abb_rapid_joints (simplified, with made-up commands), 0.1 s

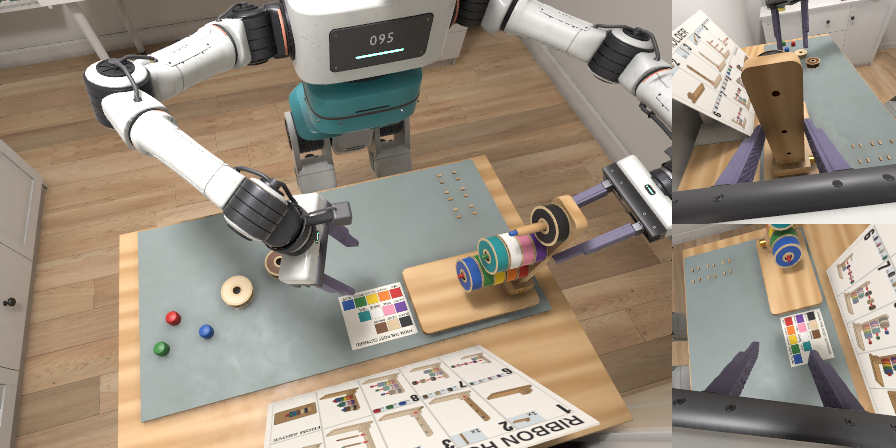R joints 114 45 -109 84 -52 74 -35, 526 -168 163, 3 46 -89, 93 -34 -15, 76. L joints 87 44 -73 59 -47 85 -72, 578 175 196, 0 -82 -57, -100 0 0, 60. Torso joints 290. Base. Camera 779 -252 799, -47 12 -88, 25 97 -1
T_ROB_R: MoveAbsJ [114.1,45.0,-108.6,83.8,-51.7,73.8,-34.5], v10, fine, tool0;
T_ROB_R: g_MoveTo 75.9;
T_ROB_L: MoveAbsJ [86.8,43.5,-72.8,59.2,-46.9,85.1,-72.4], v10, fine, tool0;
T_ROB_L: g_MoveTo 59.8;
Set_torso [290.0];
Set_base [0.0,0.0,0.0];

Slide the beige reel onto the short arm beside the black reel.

T_ROB_R: MoveAbsJ [117.7,45.1,-115.0,84.6,-57.3,79.7,-29.6], v400, fine, tool0;
T_ROB_R: g_MoveTo 78.9;
T_ROB_L: MoveAbsJ [86.6,43.6,-72.8,59.3,-46.9,85.0,-72.4], v10, fine, tool0;
T_ROB_L: g_MoveTo 49.8;
Set_torso [290.8];
